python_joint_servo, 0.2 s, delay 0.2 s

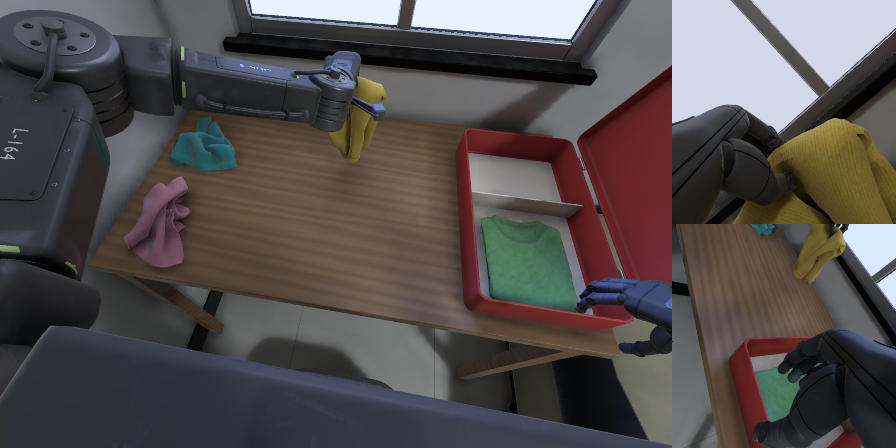R joints 100 124 -108 142 94 -54 -25, 279 -338 192, 0 1 -100, 77 64 0, 50, tips 12 8 104, 18 71 105, 3 70 105, -11 71 103, -23 73 92. L joints 96 27 -112 94 14 -61 103, 679 77 245, 57 0 -82, -82 1 -57, 4, tips 8 -33 103, 18 -51 106, 4 -50 105, -10 -45 102, -23 -45 92. Torso joints 716. Base. Head 10 58. Camera 120 11 611, 52 9 -85, 17 -98 0
right.servo_j([1.752, 2.159, -1.887, 2.484, 1.644, -0.948, -0.443])
right.gripper.move(0.050)
right.move_thumb(0.012, 0.008, 0.104)
right.move_index(0.018, 0.071, 0.105)
right.move_middle(0.003, 0.070, 0.105)
right.move_ring(-0.011, 0.071, 0.103)
right.move_little(-0.023, 0.073, 0.092)
left.servo_j([1.670, 0.479, -1.958, 1.641, 0.248, -1.060, 1.796])
left.gripper.move(0.004)
left.move_thumb(0.008, -0.033, 0.103)
left.move_index(0.018, -0.051, 0.106)
left.move_middle(0.004, -0.050, 0.105)
left.move_ring(-0.010, -0.045, 0.102)
left.move_little(-0.023, -0.045, 0.092)
torso.move(0.716)
base.move(0.000, 0.000, 0.000)
head.move(0.174, 1.013)

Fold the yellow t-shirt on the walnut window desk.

right.servo_j([1.752, 2.161, -1.886, 2.485, 1.646, -0.949, -0.444])
right.move_thumb(0.013, 0.007, 0.104)
right.move_middle(0.003, 0.071, 0.105)
right.move_ring(-0.011, 0.072, 0.103)
left.servo_j([1.588, 0.441, -1.947, 1.492, 0.089, -1.003, 1.869])
left.gripper.move(0.000)
left.move_thumb(0.015, -0.054, 0.094)
left.move_index(0.017, -0.037, 0.100)
left.move_middle(0.004, -0.043, 0.102)
head.move(0.172, 1.012)
